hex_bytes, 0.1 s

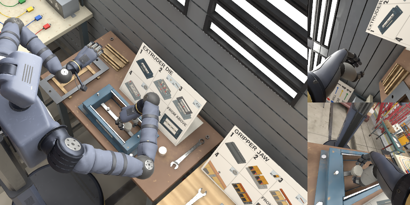R -20 1756 864, 1 100 0, -99 1 -15, 39, tips 15 20 125, 24 73 126, 6 74 125, -10 40 65, -21 39 59. L -175 1626 1187, 27 58 77, -70 67 -25, 20, tips 15 -29 124, 21 -64 125, 4 -64 125, -12 -65 121, -28 -66 109. Base. Camera 2677, 5 87 49, 100 -6 0

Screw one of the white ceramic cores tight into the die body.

8008008008007F87E8AE780081C8008007DC8008007E77FE800800800800800800800800800800800800CB4800800800800800800800800800800800800800800800800800800
